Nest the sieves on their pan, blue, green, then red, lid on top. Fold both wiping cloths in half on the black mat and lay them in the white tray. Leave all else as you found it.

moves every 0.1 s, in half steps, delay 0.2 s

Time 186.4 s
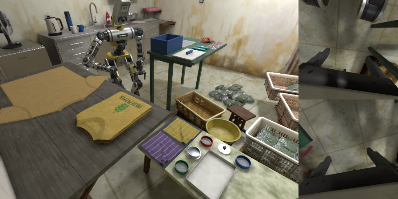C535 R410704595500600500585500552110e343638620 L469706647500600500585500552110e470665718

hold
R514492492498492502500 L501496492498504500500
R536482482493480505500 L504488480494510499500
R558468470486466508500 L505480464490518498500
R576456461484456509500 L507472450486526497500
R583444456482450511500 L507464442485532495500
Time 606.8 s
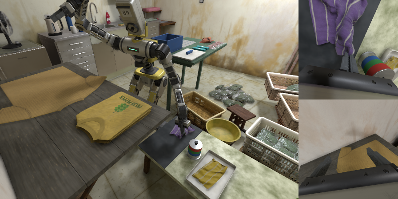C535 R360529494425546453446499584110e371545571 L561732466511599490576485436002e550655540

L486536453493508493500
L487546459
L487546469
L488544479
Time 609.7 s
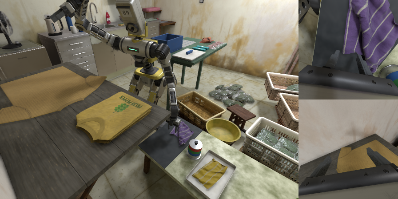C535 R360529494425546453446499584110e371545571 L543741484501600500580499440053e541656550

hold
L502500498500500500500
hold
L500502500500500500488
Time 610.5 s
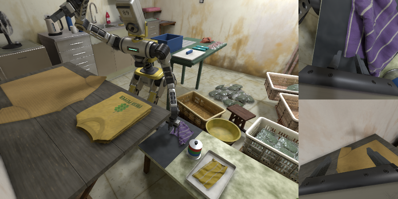C535 R360529495425546453446499584110e371545571 L542745485500600500580500440035e541656549

L500522502
L502518500
L500510500
L500504500500500500492
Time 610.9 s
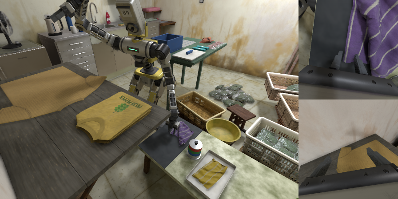C535 R360529494425546453446499584110e371545571 L543751486500600500580500440036e540657547

L503504496
L505504497500500500492
L507504495
L507504495500500500493
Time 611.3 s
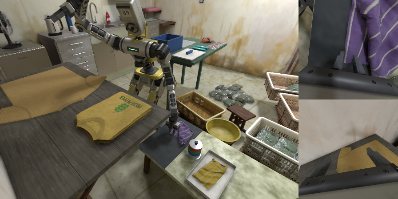C535 R360529495425546453446499584110e371545571 L543751486500600500580500440027e540657547

L509504494
L509504494500500500494
L512504492500500500494
L509504494
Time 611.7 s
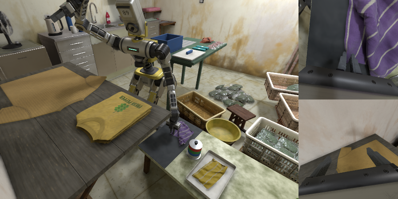C535 R360529495425546453446499584110e371545571 L544751485500600499580499440003e541657546

hold
hold
hold
L493492505500508498500
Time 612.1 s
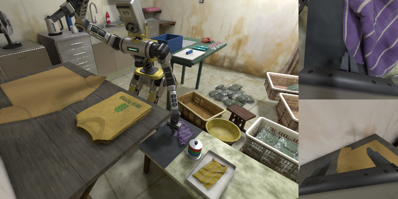C535 R360529495425546453446499584110e371545571 L545751484500600500580500440003e541657545

L482482511500518498500
L468484520500528500500
L459488525500534500500
L456496527500536500500
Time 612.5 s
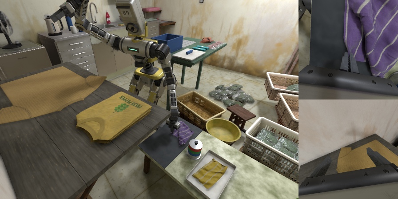C535 R360529494425546453446499584110e371545571 L543750485500600500576500435003e542657547

L458504527500534500500e495496517
L463510524500526500500e488500512
L468514519500514500500
L482510511500506500500
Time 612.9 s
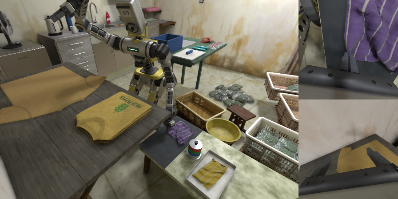C535 R360529494425546453446499584110e371545571 L533749491500600500555500416003e542655552

L493504503
hold
hold
hold
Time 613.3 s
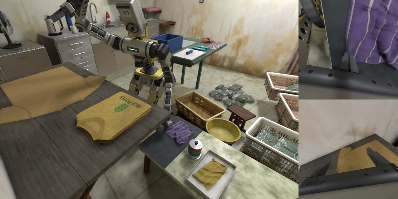C535 R360529494425546453446499584110e371545571 L530750493501600500551499414003e540656553

L499500504500500500511
L497500508500500500523
L494500511
L492500511500500500512
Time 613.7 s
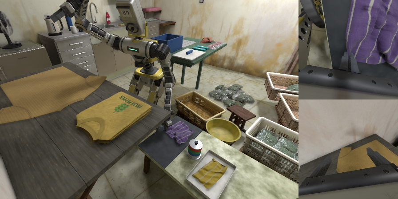C535 R360529494425546453446499584110e371545571 L530751494501600500551499414021e540655553

L492500511
L494496511
L503478507
L516460501
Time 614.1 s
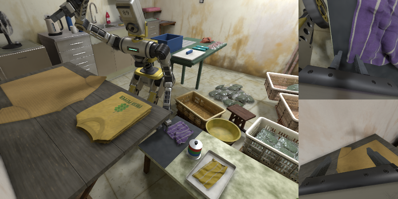C535 R360529494425546453446499584110e371545571 L528750496501600500551499414038e539655555

L540452491
L564456485502500500506
L583472481
L595488479500500500503
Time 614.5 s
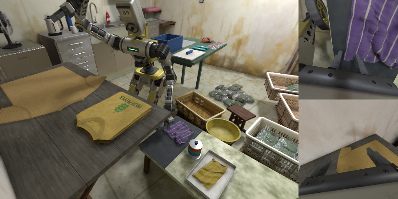C535 R360529495425546453446499584110e371545571 L534742495501600500551499414038e543652558

L600496478e545486478
L600496478500500500503e541488475
L600498478
L602498478500500500504
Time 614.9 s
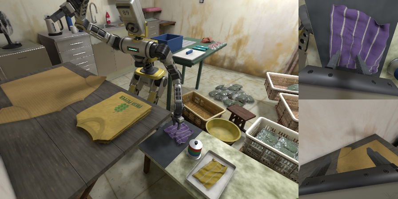C535 R360529494425546453446499584110e371545571 L552739491500600500551500414047e554649554

L600500478
L593504479
L570512484
L544520492
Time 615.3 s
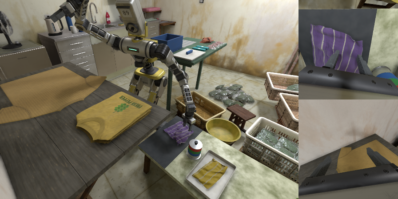C535 R360529494425546453446499584110e371545571 L574739487500600500551500414054e564646547

L519518495
L504512499
L500506500
hold
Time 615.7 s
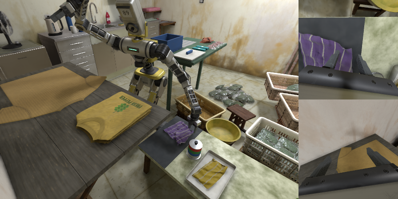C535 R360529494425546453446499584110e371545571 L585742484500600500551500414054e566646540

hold
L495506495500500500477
L489512492500500500460
L488514490500500500473
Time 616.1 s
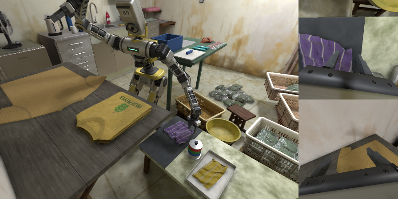C535 R360529495425546453446499584110e371545571 L585743484500600500551500414051e566646540

L490516490500500500486
L493518493
L495520495
L496522499
